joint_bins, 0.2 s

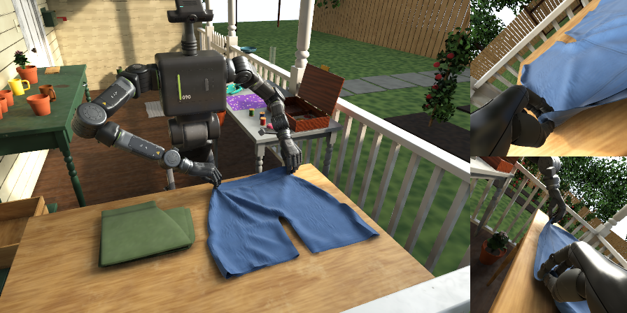R joints 81 38 -125 111 23 1 41, 321 0 31, 3 34 -94, 8 93 34, 0, tips 15 54 119, 28 55 125, 2 59 126, -13 51 122, -28 52 109. L joints -34 46 10 130 19 -46 32, 328 346 32, 21 0 -98, -98 0 -21, 0, tips 14 -49 121, 23 -58 127, 5 -58 126, -13 -50 122, -28 -52 109. Torso joints 330. Base. Camera 1336 -247 756, -82 28 -50, 32 95 0

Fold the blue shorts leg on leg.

128 128 128 127 128 129 128 0 128 128 128 128 128 128 128 128 128 128 128 128 128 128 128 130 128 127 127 128 128 128 0 128 128 128 128 128 128 128 128 128 128 128 128 128 128 128 128 128 128 128
